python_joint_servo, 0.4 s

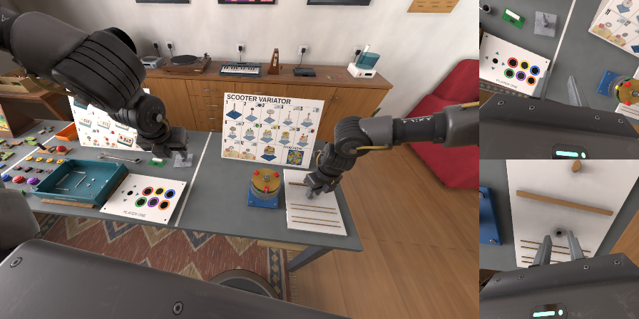R joints 104 24 -126 108 -58 3 -37, 490 -203 43, 0 0 -100, 47 -88 0, 30. L joints 135 36 -121 144 -69 1 23, 425 271 233, 33 7 -94, 21 -98 0, 36. Torso joints 695. Base. Camera 127 15 591, 65 13 -75, 19 -98 0
right.servo_j([1.814, 0.415, -2.195, 1.890, -1.011, 0.060, -0.645])
right.gripper.move(0.030)
left.servo_j([2.362, 0.630, -2.118, 2.512, -1.198, 0.020, 0.406])
left.gripper.move(0.036)
torso.move(0.695)
base.move(0.000, 0.000, 0.000)

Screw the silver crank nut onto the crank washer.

right.servo_j([1.803, 0.415, -2.197, 1.888, -1.004, 0.042, -0.645])
right.gripper.move(0.027)
left.servo_j([2.362, 0.629, -2.118, 2.511, -1.198, 0.020, 0.405])
